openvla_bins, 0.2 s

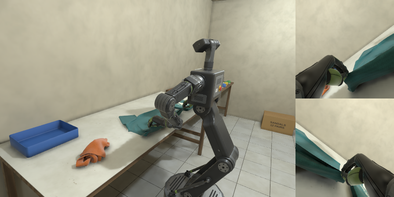R 369 87 1810, -56 62 55, -61 -76 22, 0, tips 16 46 122, 19 60 126, 4 57 125, -12 53 122, -28 55 109. L 29 201 1326, -58 61 54, 59 77 -23, 0, tips 15 -51 120, 21 -57 125, 4 -53 124, -12 -51 122, -28 -54 109. Base. Camera 1438, 5 -96 -27

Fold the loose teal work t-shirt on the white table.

139 143 124 123 130 118 0 128 128 128 128 128 128 128 128 128 128 128 128 128 128 128 139 143 125 122 130 118 0 128 128 128 128 128 128 128 128 128 128 128 128 128 128 128 128 128 128
